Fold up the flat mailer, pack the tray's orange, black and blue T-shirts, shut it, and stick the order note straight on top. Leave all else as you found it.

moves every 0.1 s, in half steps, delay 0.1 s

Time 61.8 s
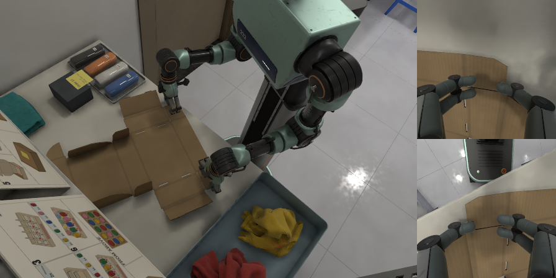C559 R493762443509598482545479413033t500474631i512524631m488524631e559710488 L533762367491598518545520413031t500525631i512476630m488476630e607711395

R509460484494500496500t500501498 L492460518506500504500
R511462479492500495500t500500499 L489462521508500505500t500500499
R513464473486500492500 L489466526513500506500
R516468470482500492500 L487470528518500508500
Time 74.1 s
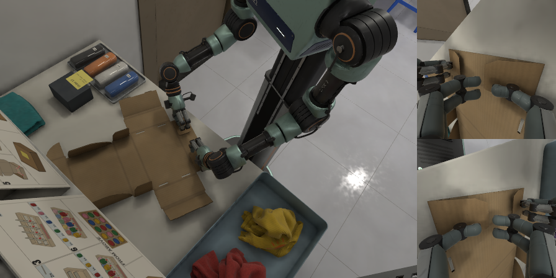C559 R506763418528577443536436432014t500485624i512516629m488516628e551682485 L520763392470577556535564431013t500515624i512485628m488485628e600682390

Rt500504501i500494499m500494499 Lt500496501i500505499m500505499
Rt500495506i500503503m500503503 Lt500506507i500497503m500496503
Rt500492508i500505503m500505503 L499508509t500509508i500495503m500495503
Rt500490508 Lt500511509
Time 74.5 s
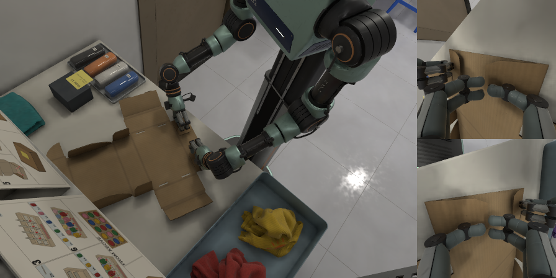C559 R506764417529576442535435433006t500489625i512512629m488512629e550682485 L519764392470576558535565432006t500510625i512488629m488488629e600682390

Rt500490507 Lt500511507
Rt500489506 Lt500511506
R502494506499500498500t500482506i500506500m500507500 L506494498502500499500t500518505i500494500m500493500
R495462519504500500500t500478505i500508500m500508500 L512464482497500497500t500524506i500492500m500492500
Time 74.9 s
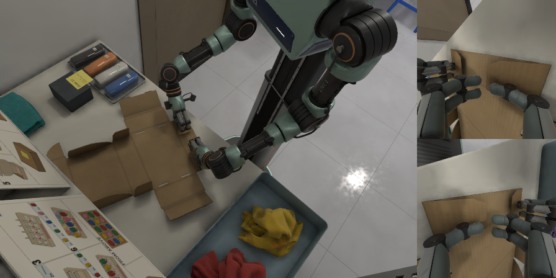C559 R506763417529576442535435433012t500487628i512516631m488515631e550682485 L519763393470576557535565432012t500513628i512484630m488484630e600682390

R480444542510500505500t500482504i500505500m500506500 L523444459492502495500t500519504i500494500m500494500
R470446565514500508500t500482498i500511500m500511500 L534446438487500494500t500517498i500489500m500489500
R472454567513500506500t500494498 L536452439489500494500t500506497
R484452543t500501497 L524450463494500496500t500498497
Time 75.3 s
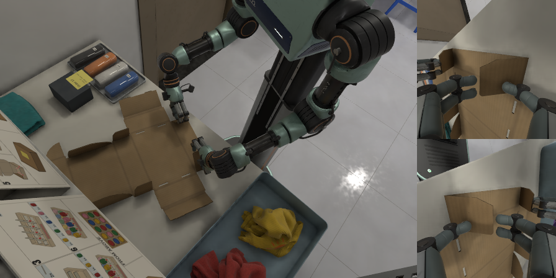C559 R502754427526582448537442428047t500462632i512526631m488526631e554682493 L524754383473581551537558428047t500538632i512474630m488474631e608682387

R492446518t500507498 L511448483t500493498
R495446510 L505448490
R497458508 L503458492
R500480504 L503480497
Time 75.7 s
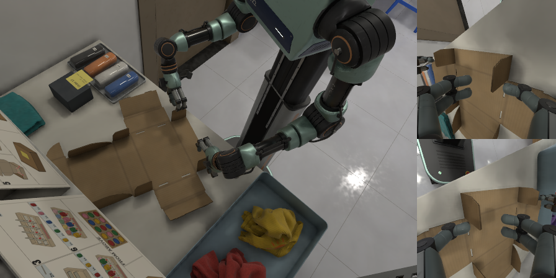C559 R499743431525583450538444427047t500467630i512531631m488531631e554681497 L526743379474582550538557427047t500533630i512469630m488469630e612681385

L503494501t500499500
hold
hold
hold
R474498544508502525500t500503500i500496500m500496500 L476500499515476483500t500503503i500495506m500495506
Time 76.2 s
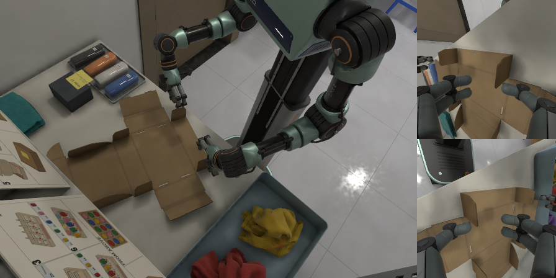C559 R499741431526582449537443427046t500467629i512531631m488531631e554681497 L527741379474582551538557427046t500532630i512469630m488469630e612681384

R450496588516506552500t500511500i500489500m500489500 L451500495532452466500t500507510i500490514m500491514
R440496611521508565500t500508500 L438498496540440459500t500516516i500485515m500485515
R443498603519508561500i500495500m500495500 L441498497540438459500t500514512
R464498568513506540500i500497500m500497500 L441498497540438459500i500493504m500493504
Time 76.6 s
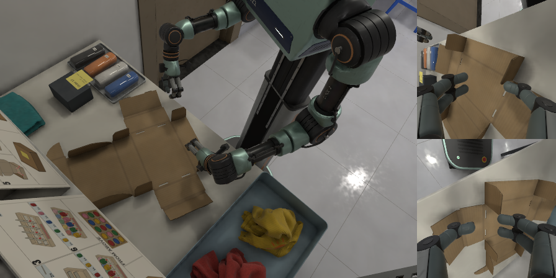C559 R489741448494591458550467420029t500476630i512522631m488522631e560675515 L517741378474576560570557458070t500544642i512456645m488456645e600682378

Rt500501500 L442498494542438458500
Rt500502500 L442500494540440459500i500499500
Rt500500499i500498499m500498499 L442500494539440457500
Rt500505497i500495498m500495498 L443498496540440459500
